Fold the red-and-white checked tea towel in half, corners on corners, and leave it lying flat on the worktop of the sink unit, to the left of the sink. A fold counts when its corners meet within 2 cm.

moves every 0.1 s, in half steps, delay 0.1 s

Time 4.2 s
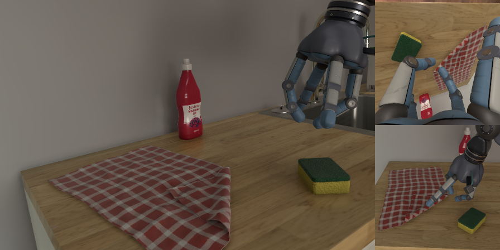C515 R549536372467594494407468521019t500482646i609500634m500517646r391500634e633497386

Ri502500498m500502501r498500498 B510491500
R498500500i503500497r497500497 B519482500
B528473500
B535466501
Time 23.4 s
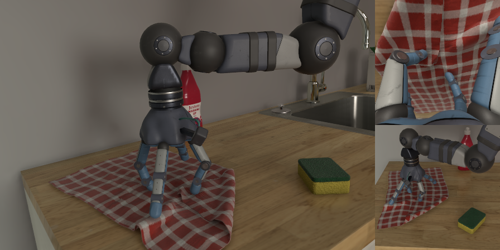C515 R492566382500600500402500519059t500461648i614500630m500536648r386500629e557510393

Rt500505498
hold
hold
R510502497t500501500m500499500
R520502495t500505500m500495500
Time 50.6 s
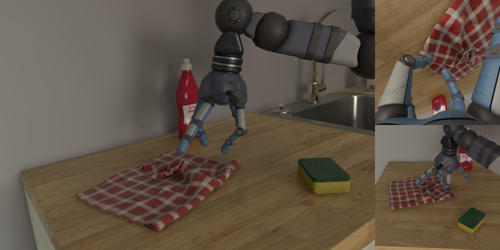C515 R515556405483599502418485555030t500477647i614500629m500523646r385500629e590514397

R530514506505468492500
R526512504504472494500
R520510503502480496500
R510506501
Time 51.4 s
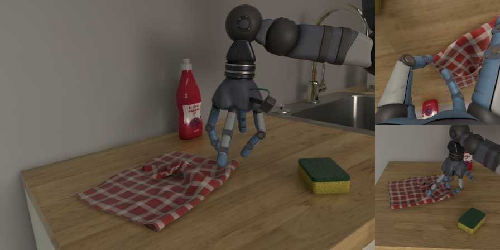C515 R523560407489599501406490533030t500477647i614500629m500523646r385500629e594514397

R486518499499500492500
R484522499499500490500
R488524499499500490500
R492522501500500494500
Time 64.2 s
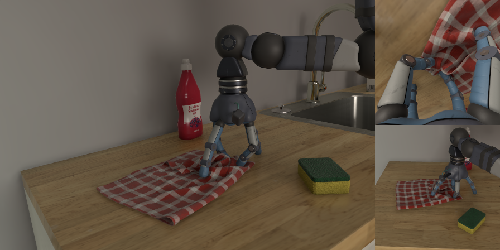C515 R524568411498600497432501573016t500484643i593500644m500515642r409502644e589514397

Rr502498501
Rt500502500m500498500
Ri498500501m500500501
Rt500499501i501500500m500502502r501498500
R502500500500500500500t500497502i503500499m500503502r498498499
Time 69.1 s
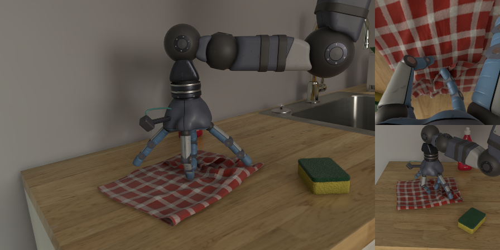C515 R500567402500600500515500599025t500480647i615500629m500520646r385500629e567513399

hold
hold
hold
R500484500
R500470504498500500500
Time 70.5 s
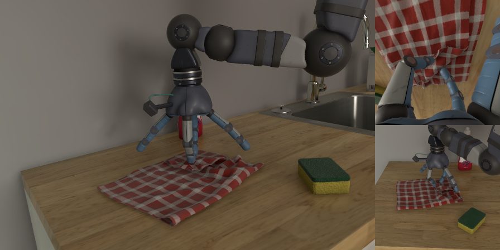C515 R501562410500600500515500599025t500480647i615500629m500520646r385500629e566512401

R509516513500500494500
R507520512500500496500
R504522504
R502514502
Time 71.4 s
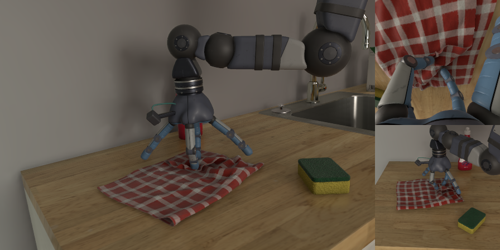C515 R503567413503600499515500599023t500481647i615500629m500520646r385500629e566512401

Rt500505500m500495500
Rt500505500m500495500
Rt500505500m500495500
Rt500505500m500495500
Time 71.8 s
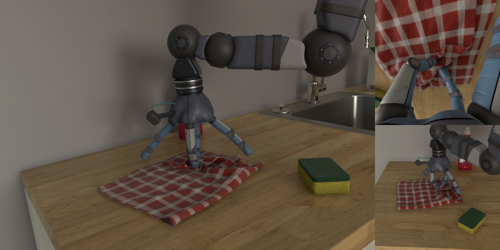C515 R503567413503600499515500599011t500487647i615500629m500514647r385500629e566512401

Rt500506500m500495500
Rt500506500m500495500
Rt500506500m500494500
Rt500506499m500494499
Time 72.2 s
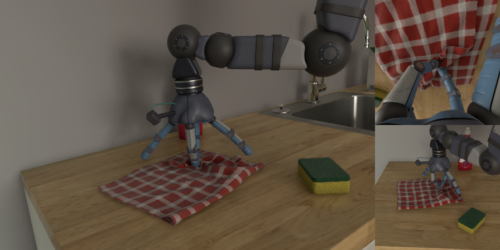C515 R503567413503600499515500599001t500493648i615500629m500510648r385500629e566512401

Rt500507499m500492499
Rt500504498m500495498
Rt500509495i498500502m500489494r501500502
Rt500510495i494500505m500487494r504500503
Ri494500505m500487494r506500505
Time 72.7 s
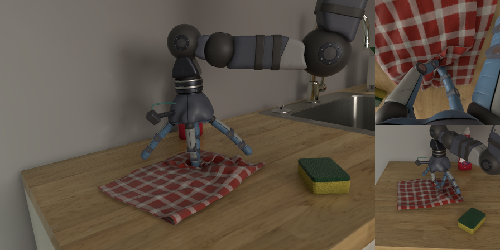C515 R503567413503600499515500599000t500494649i613500631m500510649r387500630e566512401

Ri494500505r506500505
Ri494500505r505500504
Ri493500505r506500504
Ri496500503r507500505
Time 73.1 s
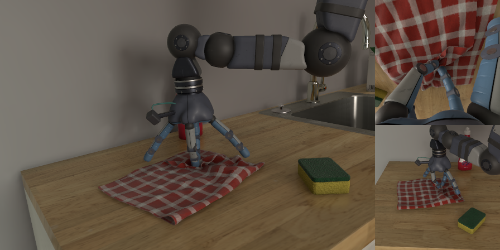C515 R503567413503600499515500599000t500494649i606500636m500510649r393500635e566512401

hold
Ri498500501r505500503
Ri499500501r504500502
Ri499500501
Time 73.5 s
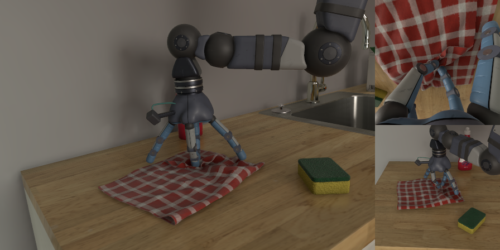C515 R503567413503600499515500599000t500494649i602500639m500510649r401500640e566512401

Rr501500501
Ri502500498
R500494500i503500498
R500480500502500502500
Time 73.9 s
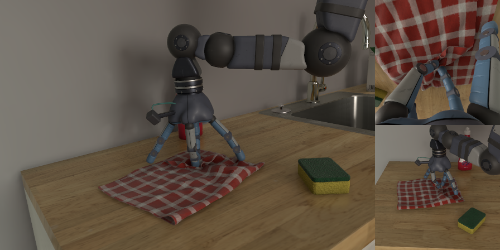C515 R503566413503600499515500599000t500494649i604500638m500510649r401500641e566512401

R500468498503500508500i499500500
R500462496503500512500i500500499
R502462494503500514500i499500500
R499466492503500514500i496500502
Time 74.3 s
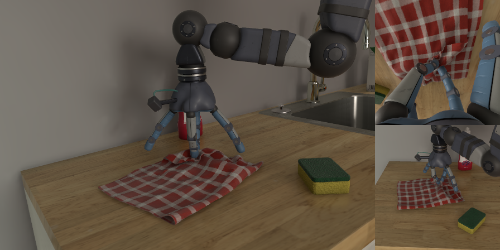C515 R503557412494600502515499599000t500494649i604500637m500510649r402500641e570513401

R502476494501500512500i495500503
hold
hold
R498500500i499500501
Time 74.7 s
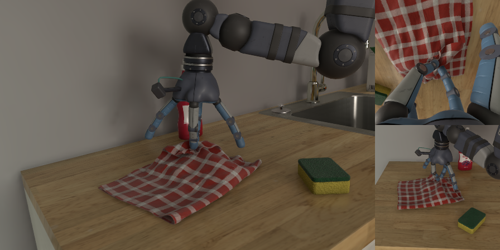C515 R503555411489599502515500599000t500494649i599500640m500510649r402500641e572514400

hold
hold
R497498488
R494496474
R492496464498500500500
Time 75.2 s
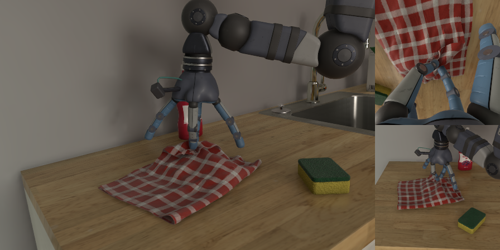C515 R502555408490599502515500599000t500494649i599500641m500510649r402500641e572514400

R492496462
R492496466
R492496472498498500500
R497498484
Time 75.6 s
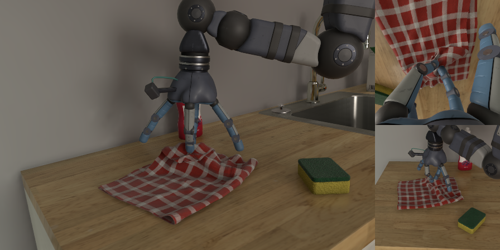C515 R500554401490599501514501599000t500494649i599500641m500510649r402500641e570513399

hold
R500500500
hold
hold
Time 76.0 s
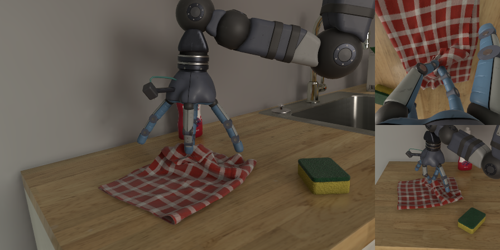C515 R500554400490599500514501599000t500494649i599500641m500510649r402500641e570513398

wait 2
R511504511
R522506523
R526510530502502500500
R524512530
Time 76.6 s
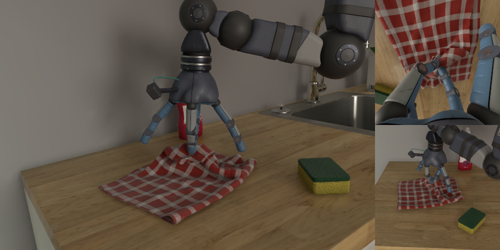C515 R504555405489599501515501599000t500494649i599500641m500510649r402500641e573514399

R522514535502500498500
R518518535502500496500
R508520536502500494500
R504522536499500492500
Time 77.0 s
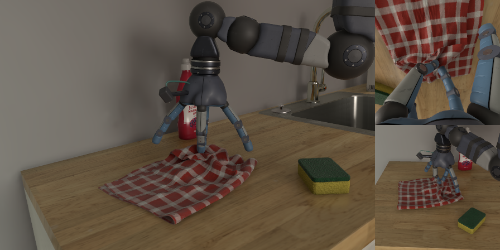C515 R507558411492600502515500599000t500494649i599500641m500510649r402500641e576514400

R494522536500500494500
R488522535500500494500
R486520529500500494500
R485516523500500496500
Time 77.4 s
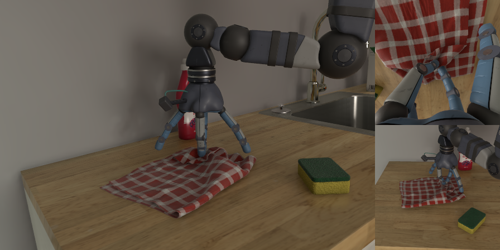C515 R506563419497600501515500599000t500494649i599500641m500510649r402500641e571513402

R493508513
hold
R500500500
hold
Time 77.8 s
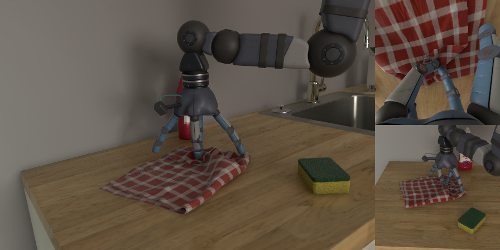C515 R505565421498600501515500599000t500494649i599500641m500510649r402500641e569513402

hold
hold
R494500500
R488502501
R484502501
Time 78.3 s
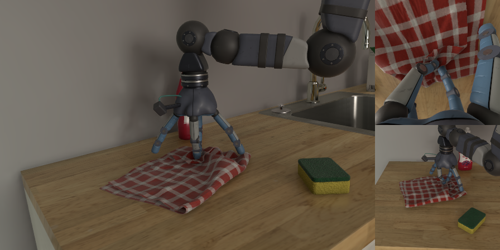C515 R503565421498600501515500599000t500494649i599500641m500510649r402500641e568513403

R484502501
R484500503
R486500503
R492502501
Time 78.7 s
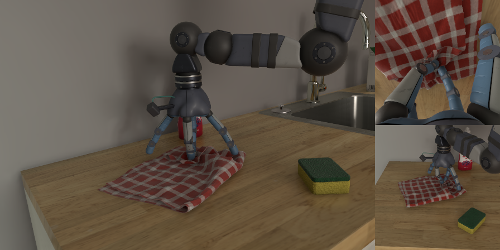C515 R500565422498600501515500599000t500494649i599500641m500510649r402500641e565512403

hold
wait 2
Rt500508495i501500499m500489494r498500499
Rt500498497i507500495m500498496r492500495
Rt500488498i513500491m500508498r487500491
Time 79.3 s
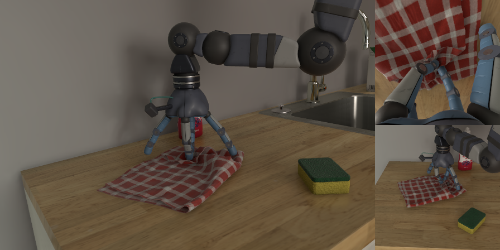C515 R500565422498600501515500599001t500493648i600500639m500510648r399500639e565512404

Rt500485499i512500491m500512499r488500491
Rt500487500i509500493m500512500r491500493
Rt500494500i505500496m500507500
hold
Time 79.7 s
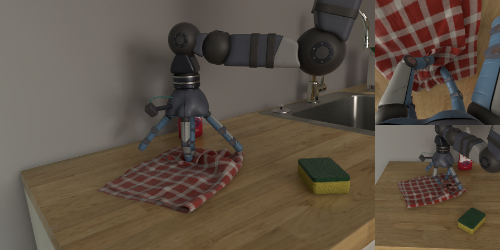C515 R500565422498600501515500599028t500478647i615500629m500522647r386500630e565512403

Rm500501500
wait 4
R500492500
R500480500500500504500
R500464500503500508500
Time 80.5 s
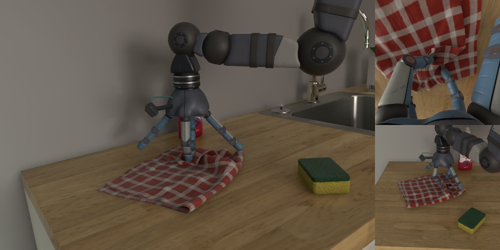C515 R500564422497600501515500599028t500478647i615500629m500522647r386500630e565512403

R506450500503500510500
R516454497505494510500
R530470492505484510500
R543488487505476508500
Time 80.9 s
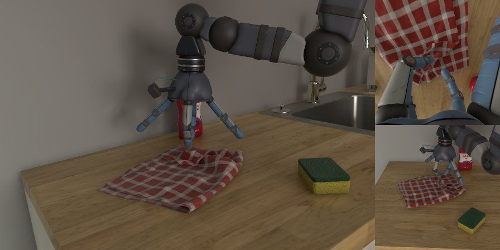C515 R503554421489599503509498600028t500478647i615500629m500522647r387500630e571513402

R553502484506472506500
R559510482506470506500
R559510482506470506500
R553510484506472506500
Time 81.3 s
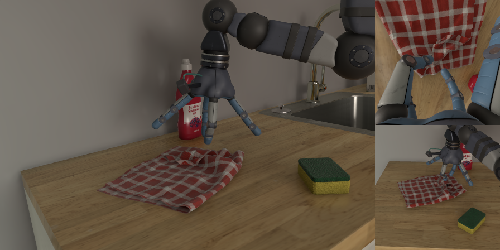C515 R513555418484599505490494599028t500478647i615500629m500522647r387500630e587515397

R541508489506478506500
R528504492504486504500
R512502497
hold
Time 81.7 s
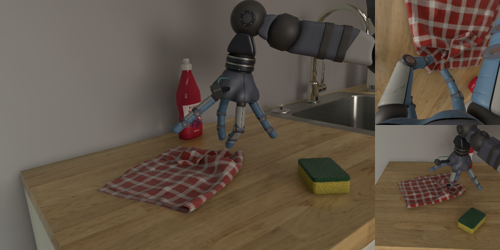C515 R521556415480598506476489596028t500478647i615500629m500522647r387500630e596514395

hold
hold
R502508504498508494500t500504500m500496500
R506514506493518488500t500506500m500493500
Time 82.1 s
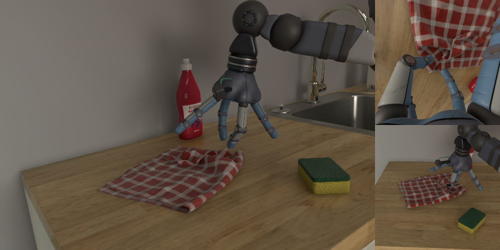C515 R522558416483598505480491598024t500480647i615500629m500520647r387500630e595514395

R509518507491526485500t500506500m500495500
R509522507491528483500t500506500m500494500
R507524510493524484500t500502499m500498499
R507526508495518488500t500505498i498500502m500493497r501500501
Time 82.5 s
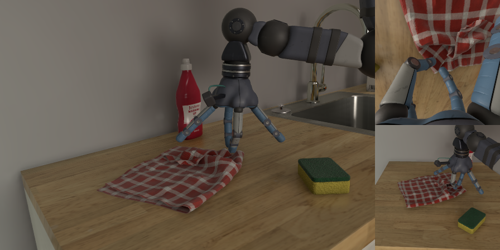C515 R524563418495600501498499600012t500486646i615500629m500514646r387500630e590514396

R506528504t500502500i500500499m500498500r499500499
R502524500500502498500t500501500m500499500
R502514500t500503498i498500501m500496498r501500501
Rt500501500i502500498m500500501r498500498
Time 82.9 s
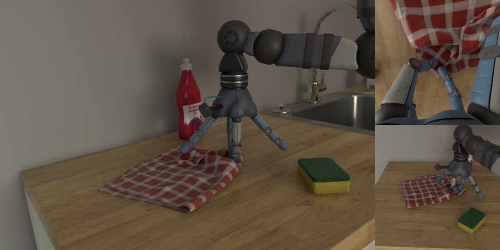C515 R524567418497600501500499600005t500490645i610500633m500510645r388500631e589514397

Rt500501500m500498500r499500499
R500500500t500502499i502500498m500497498r501500501
Rt500503499i499500501m500495498r504500503
Ri498500502r504500503
Ri498500501r504500503
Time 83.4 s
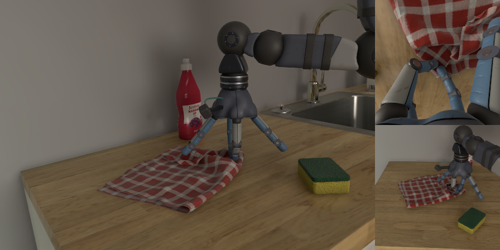C515 R525567418497600501500499600000t500492645i608500635m500507644r390500634e589514396

R500502500i498500501r506500504
R502506500m500501500
R508506497t500500501i497500502m500501501
R514502495t500499501i498500501m500502501r499500500
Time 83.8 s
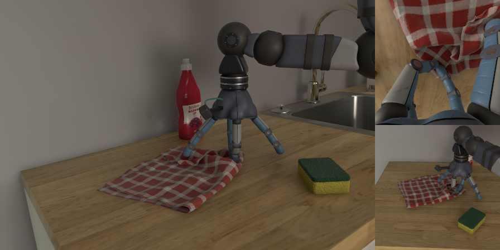C515 R525568418497600501500499600000t500492645i605500636m500507645r397500638e590514396

R518500493i501500500r497500498
R522500493i503500498r497500497
R524500492i504500497m500501501r495500496
R522500493i504500496r493500494
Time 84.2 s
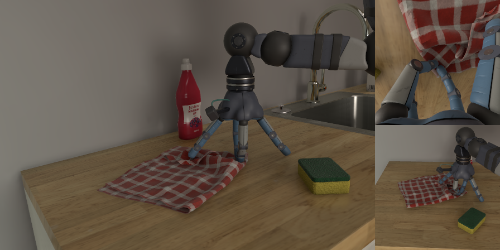C515 R530568416497600501500499600002t500491646i606500637m500509645r395500637e595514395

R514500495i506500495r493500494
Ri507500494r495500496
R500500500
hold
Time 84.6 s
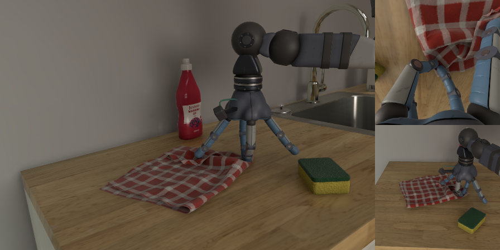C515 R531568416497600501500499600002t500491646i608500635m500509646r391500634e597514394

hold
R500494500r498500498e502494500
R500480500r499500499e502480500
R500470500e502468500
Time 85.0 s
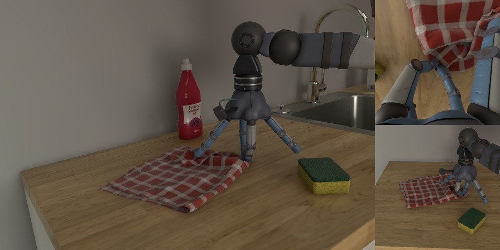C515 R531566416497600501500499600002t500491646i609500634m500509646r388500632e597512394

R500470500t500497501i506500495m500502501r496500496e500468500
R500482500r496500496e500480500
R500510500i504500496e500510500
Ri503500498m500501500r497500498
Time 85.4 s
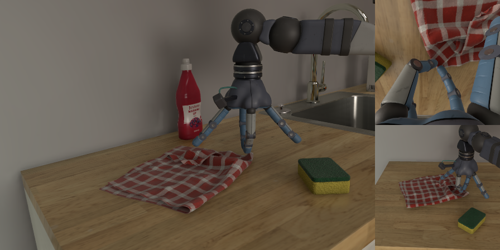C515 R531563416497600501500499600006t500488647i613500631m500511647r388500632e597508394

hold
hold
hold
R498490500502500506500t500497500m500503500
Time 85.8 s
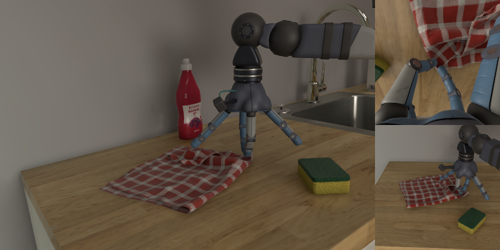C515 R531563416497600501500499600007t500488647i614500630m500511647r386500630e597509394

R496478498505500512500t500495500m500505500
R494470496505500520500
R486464495508502528500
R465466488504508528500
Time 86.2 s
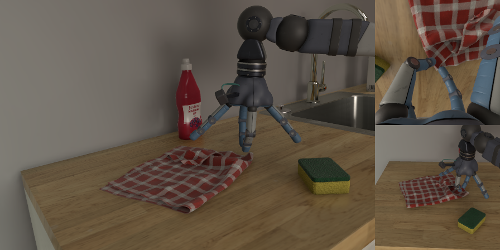C515 R529557415482598506502495600016t500483647i614500630m500516647r386500629e603508392

R441472480498516524500m500501500
R418480475493522520500
R410488472489524517500
R404490470487524515500
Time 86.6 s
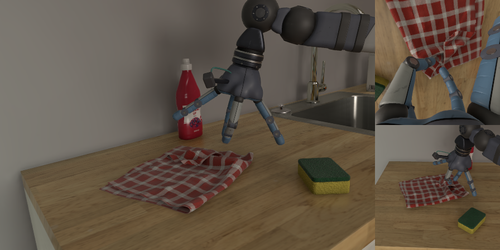C515 R515553411469595506515499599017t500483647i614500630m500516647r386500629e597509396

R406492470487524513500
R408496470487526511500
R408500470485526509500
R406506470486524497500
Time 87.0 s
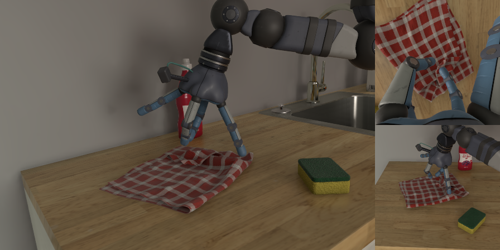C515 R494551405462592503533510594017t500483647i614500630m500517647r386500629e581510398

R406514470487520483500
R404520472490520477500
R410524472492522472500
R422524479494522472500
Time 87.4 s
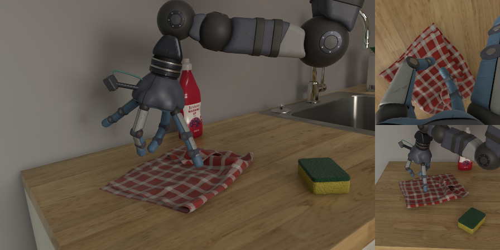C515 R472556398477597501552512584017t500483647i614500630m500517647r386500629e552504398

R437524480494520472500
R453530485496514476500
R459534489499508478500
R474532494501506482500
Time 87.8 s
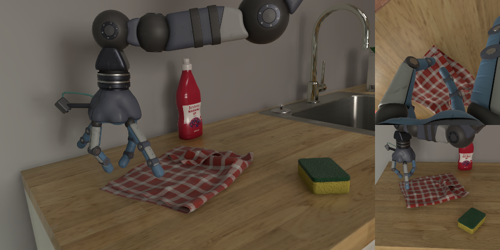C515 R460562394496600500563503578017t500483647i614500630m500517647r386500629e529489397

R486522497501504486500
R502516498501502490500
hold
hold
